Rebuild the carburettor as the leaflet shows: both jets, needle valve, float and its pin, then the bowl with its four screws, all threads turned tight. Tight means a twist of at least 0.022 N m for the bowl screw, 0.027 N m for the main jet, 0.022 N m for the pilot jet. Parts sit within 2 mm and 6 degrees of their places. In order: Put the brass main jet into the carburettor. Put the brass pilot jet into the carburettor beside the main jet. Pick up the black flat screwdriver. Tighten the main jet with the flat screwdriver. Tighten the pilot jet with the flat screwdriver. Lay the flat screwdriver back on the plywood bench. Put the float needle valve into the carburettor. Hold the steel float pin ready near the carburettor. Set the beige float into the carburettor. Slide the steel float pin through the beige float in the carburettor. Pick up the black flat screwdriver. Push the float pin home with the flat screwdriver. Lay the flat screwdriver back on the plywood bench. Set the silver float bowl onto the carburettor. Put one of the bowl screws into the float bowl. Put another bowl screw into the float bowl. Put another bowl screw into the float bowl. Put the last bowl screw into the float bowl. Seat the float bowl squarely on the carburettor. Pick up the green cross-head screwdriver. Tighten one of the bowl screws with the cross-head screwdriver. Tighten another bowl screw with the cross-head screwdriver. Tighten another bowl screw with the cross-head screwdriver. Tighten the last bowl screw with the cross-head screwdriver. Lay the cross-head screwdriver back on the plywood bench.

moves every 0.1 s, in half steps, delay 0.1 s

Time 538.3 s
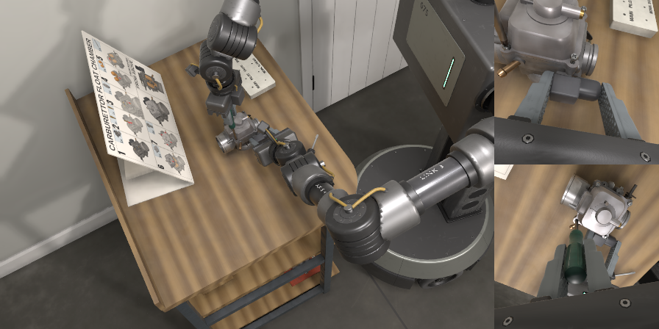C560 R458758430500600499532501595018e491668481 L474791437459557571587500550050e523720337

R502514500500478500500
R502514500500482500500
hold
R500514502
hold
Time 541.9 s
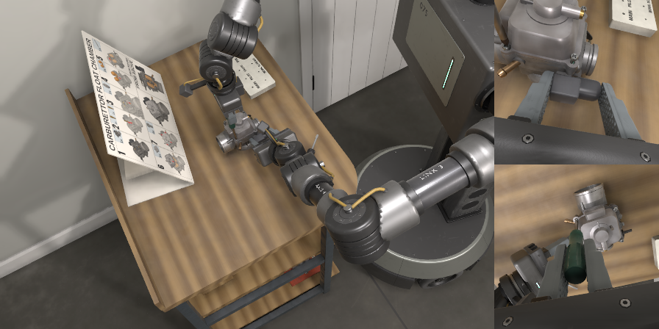C560 R458757430500600500450500586018e492666480 L474791437460558571587500549050e523719337

R502496502500460500500
R502498502500482500500
R500498500
hold
hold
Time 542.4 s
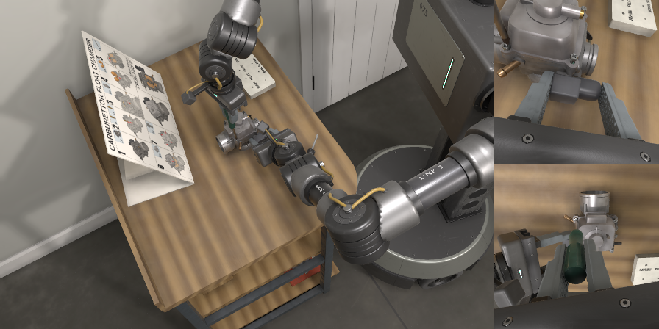C560 R458757430500600500435500576018e492666481 L474791437460558572587500549050e523719336

hold
R500480502
R500462500
R502454500500492500500
R508464503500482500500
R511470508500464500500
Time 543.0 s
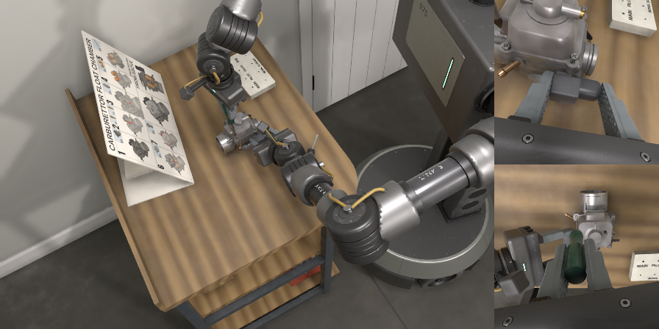C560 R458751430500600500434500575018e493663481 L474791437460557572587500549050e523719336

R517470509500448500500
R520468512500434500500
R524470512500424500500e510474522
R524478514500422500500
R524492514500422498500
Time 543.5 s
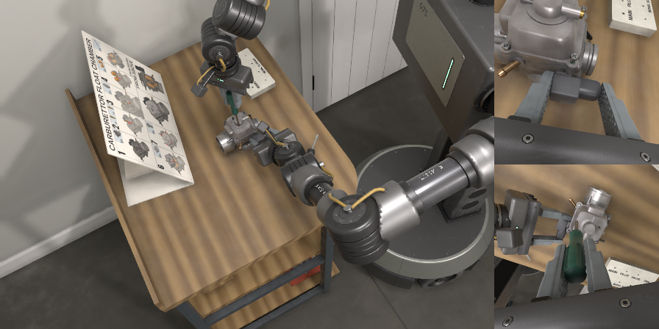C560 R462744432500600500408500538018e497655484 L474791437460557572587500549050e523719337

R524504514500422500500e503488517
R524516512500422500500e494500519
R524526512500422500500
R522532512500426498500e491508515
R518528511500440498500e487514516
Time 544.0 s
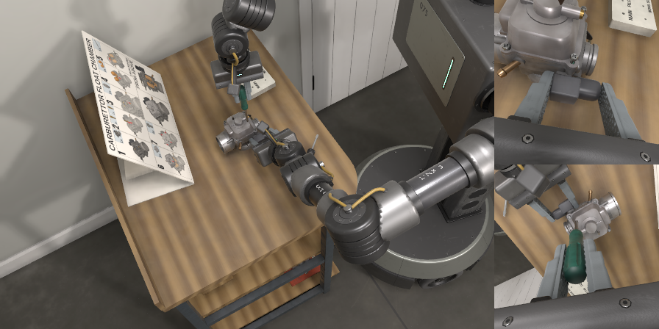C560 R468746436500600500406500466018e497654489 L474791437460557572587500549050e523719336

R515522509500456500500
R507512505500474500500
hold
hold
hold
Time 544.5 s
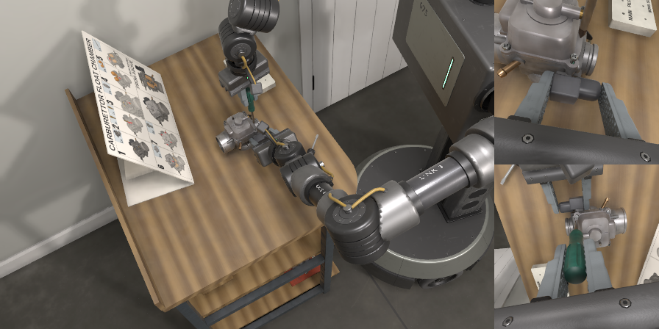C560 R470750437500600500418500442018e496655491 L474791437460557572587500549050e523719336

hold
R500516500500498502500
R500530498500496502500
R500528498
R500512498500498500500
hold
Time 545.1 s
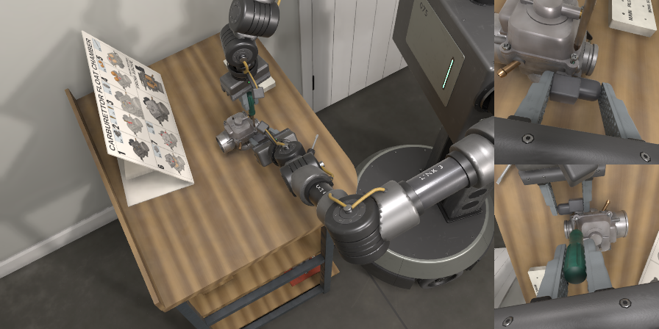C560 R470755437500600500419500441018e494658490 L474791437460557572587500549050e523719336

R502500500
hold
R500502502
R500506502
R500510500
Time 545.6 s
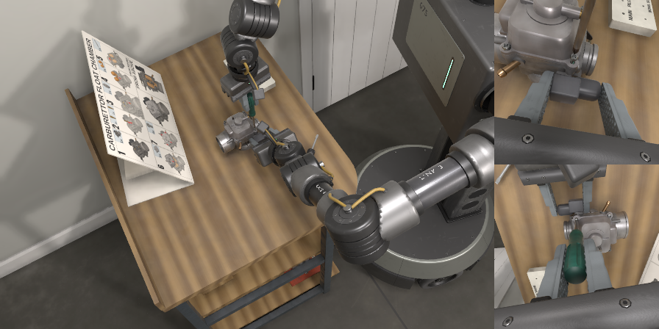C560 R470755437500600500419500441018e494658490 L474791437460557572587500549050e523719336

hold
hold
hold
R500504500498546500500
R500506500498594500500
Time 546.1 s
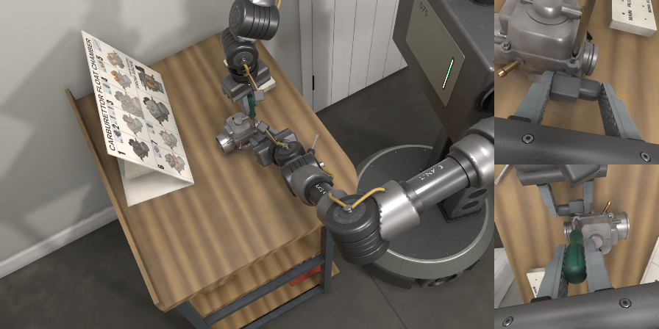C560 R471756437500600500419500442018e494659490 L474791437460557572587500549050e523719336

R500506500498624500500
R500506500500628500500
R500506500498630500500
R500506500498628500500e486524510
R500506502498628500500
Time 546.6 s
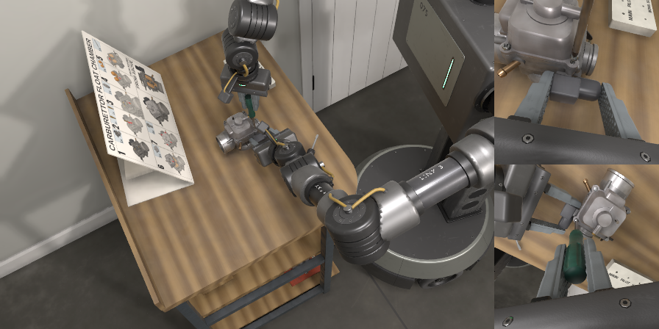C560 R471756437499600500412499548018e489665493 L474791437460557572587500549050e523719336

R500506500498628500500
R500506500498628498500
R500506500498628498500e493512503
R500506500498628500500
R502506498500628500500e500500498
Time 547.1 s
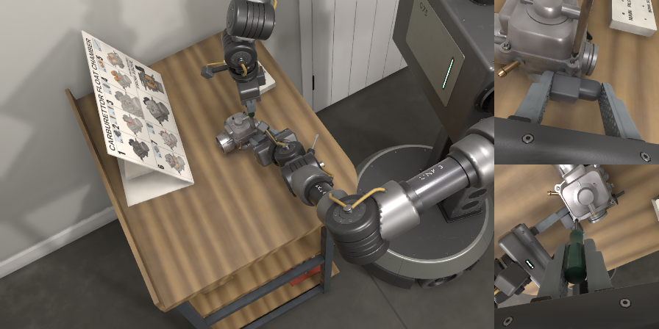C560 R470756437499600500500500600018e487669494 L474791437460557572587500549050e523719336

R500506498500628500500e498504498
R500504500498628498500e498504500
R500504500498630500500e498504502
R500504500498628500500e497506504
R500504498498626500500e500500498
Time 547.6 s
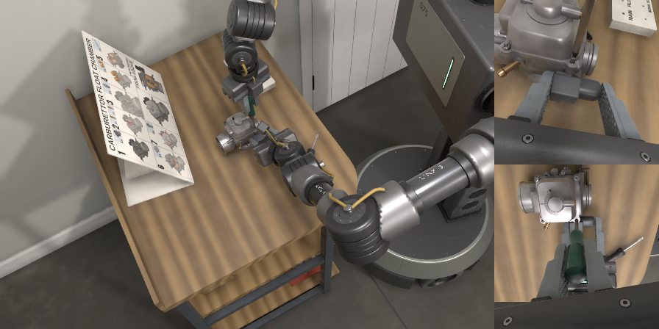C560 R471756437499600500583501556018e487669494 L474791437460557571587500549050e523719336

R500504498498628500500
R500504498498628500500e500500500
R500504498498628500500e498504500
R500504498498628500500e500500500
R500504498498620500500e500500500
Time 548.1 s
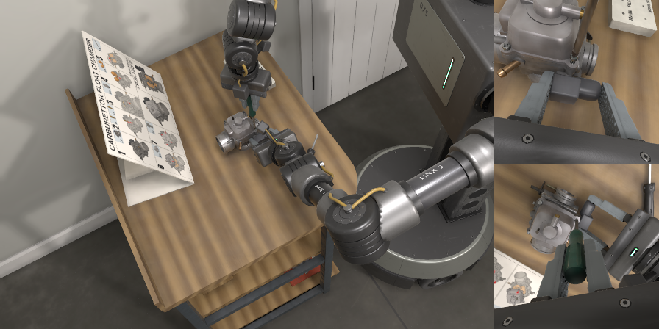C560 R471756437499600500589501454018e487669494 L474791437460557572587500549050e523719336

R500504500498580500500
hold
R500504500498508500500
hold
R500498498
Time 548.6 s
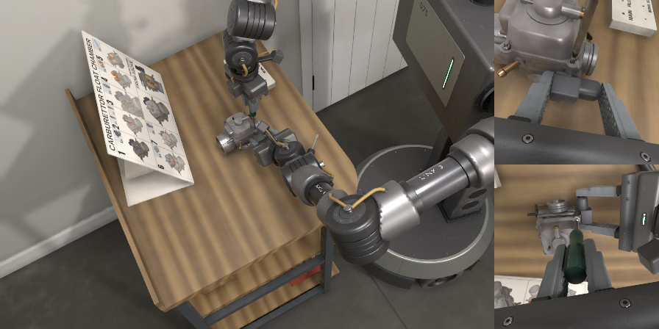C560 R471756437500600500559500419018e487669494 L474791437460557572587500549050e523719336

R500492498
R500490498
R500490500500492500500
R500496500500452500500
R500498500500408500500e511480494
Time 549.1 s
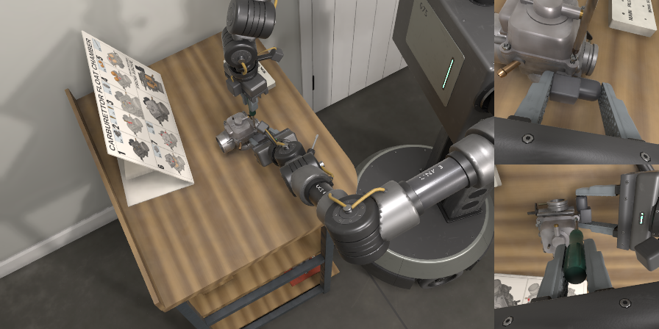C560 R471755437500600500568500426018e488668494 L474791437460558572587500549050e523719336

R500500500500380500500
R500498500500376502500
R502498500500372500500
R500498500500374502500
R500500500502374502500
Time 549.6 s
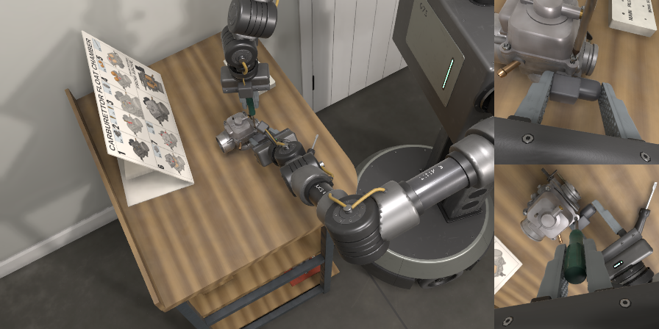C560 R471755437500600500600500510018e490664493 L474791437460558572587500549050e523719336

R500500500500372502500
R500500500500374500500e516476489
R500498502500374500500
R500498500502372500500e510486492
R502498500500372500500
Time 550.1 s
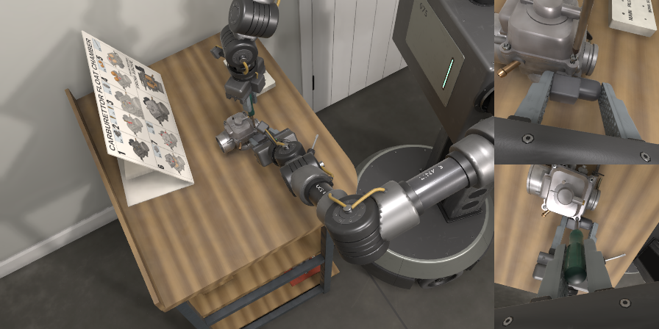C560 R471755437500600500530500596018e494658491 L474791437460558572587500549050e523719336

R500500500500372500500e498500500
R500500500500372502500e500500502
R500500500500372502500e498504502
R500500500500374500500
R500498500500374500500e500500500
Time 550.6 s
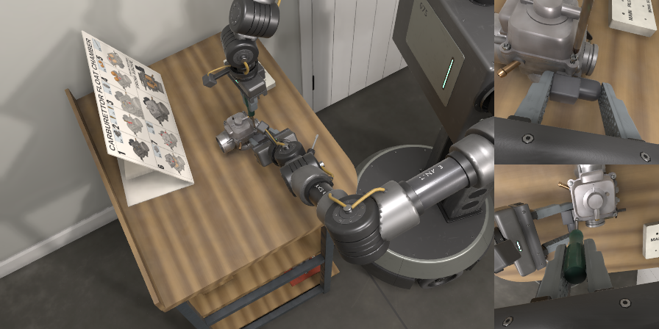C560 R471755437500600500429500571018e494658490 L474791437460557572587500549050e523719336

R500498500500374500500e498504502
R500500500500374500500
R500500500500372500500e503496496
R502500500500374502500e498502502
R502500500500382500500
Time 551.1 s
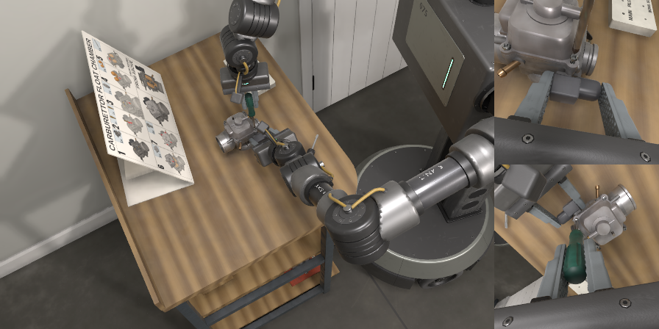C560 R471755437500600500402500482018e495657490 L473791437460558572587500549050e523719336

R500500502500422500500
hold
hold
R500502500500500500500
hold
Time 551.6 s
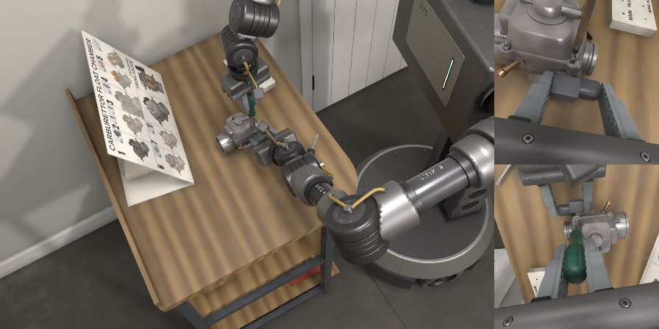C560 R471755437500600500419500441018e495657490 L474791437460558572587500549050e523719336

R500504500
R500504500
R502508500
hold
R500504500500498500500
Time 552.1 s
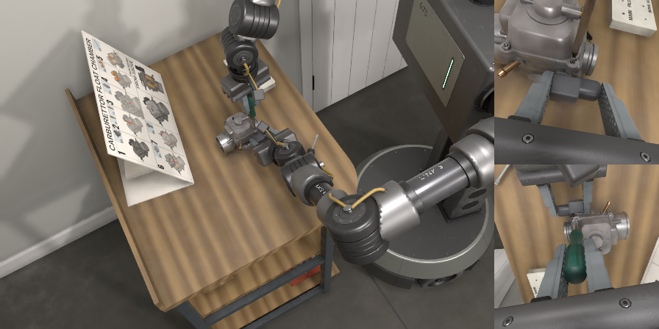C560 R471756437500600500419500441018e494658490 L473791437460558572587500549050e523719336

hold
hold
hold
R500502500500548500500
R500504500500596500500
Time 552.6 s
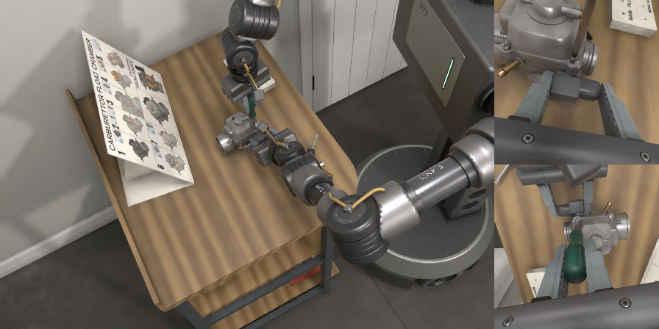C560 R471756437500600500419500441018e494658490 L474791437460557572587500549050e523719336

R500504500498626500500
R500504500498628500500
R500504500498626500500
R500504500500628500500
R500504500500628500500
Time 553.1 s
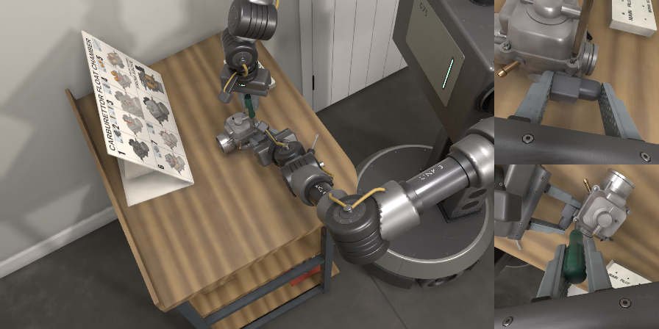C560 R470756437500600500408500539018e490664492 L474791437460557572587500549050e523719336

R500504500498628500500
R502504500498630500500
R502504500498630500500e493512505
R502504500498628500500e498502502
R500504500498628498500e500500502
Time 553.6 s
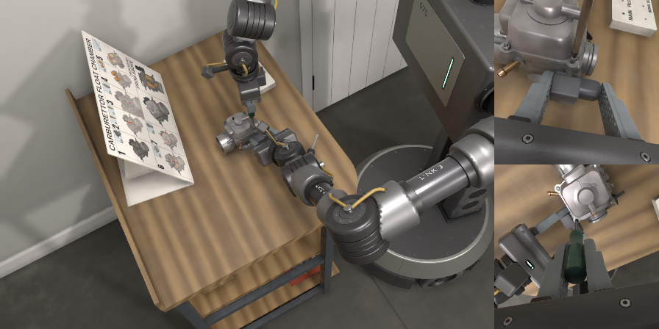C560 R471756437499600500501500600018e487669494 L474791437460557572587500549050e523719336

R500504500498626498500e500502500
R500504500498626498500
R502504498500626500500e498502498
R502504498500628500500e498504500
R502504498498628500500e500498498
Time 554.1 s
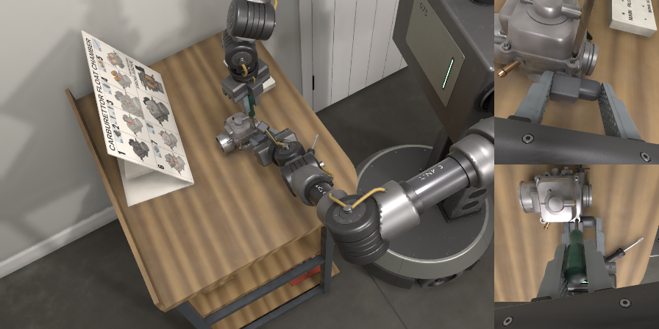C560 R471756437499600500582501557018e487669494 L474791437460558572587500549050e523719336

R500504500498630498500e498504502
R500504500498628498500e500498500
R500504500498626498500e500502502
R502504498498626500500
R502504498498620500500e498506502
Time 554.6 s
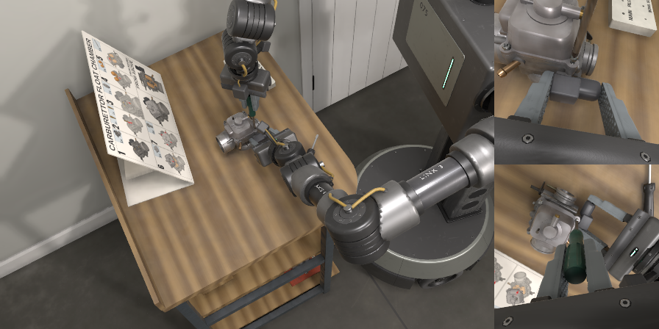C560 R471756437500600500589500455018e488669494 L474791437460557572587500549050e523719336

R500504498498582500500
hold
hold
R500502500
R500498500
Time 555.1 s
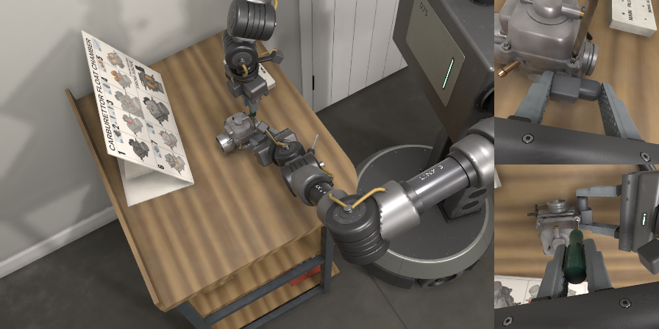C560 R471756437500600500560500420018e487669494 L474791437460557572587500549050e523719336

R500492498
R500490498
R500490498500492500500
R502494500500454500500e509482496
R502498500500408500500
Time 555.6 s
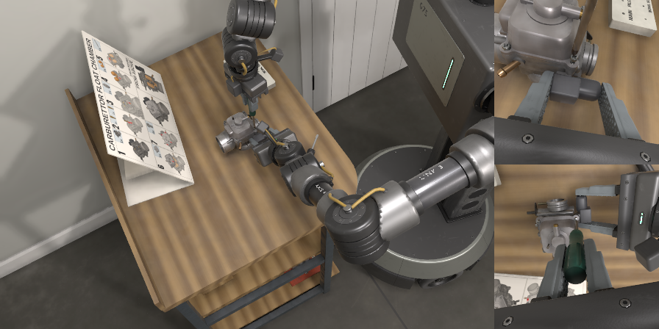C560 R471755437500600499568500427018e488668494 L473791437460558571587500549050e523719336

R500500502500382500500
R500500502502374500500
R500498500502374502500
R500498500500374502500
R500498500500374500500
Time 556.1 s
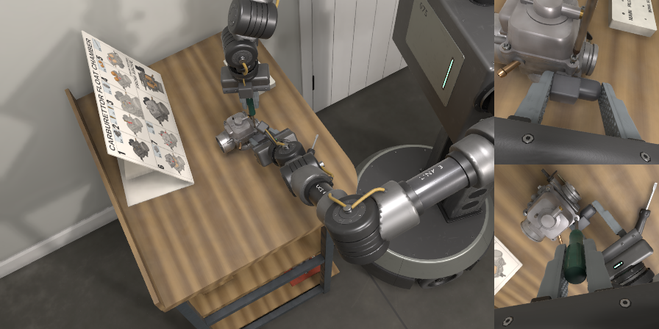C560 R471755437499600500598501521018e491663493 L473791437460558572587500549050e523719337

R500500500500374500500e516476491
R500500500500372500500
R500498500500372502500
R502498500500372500500e507490497
R502500502500372500500
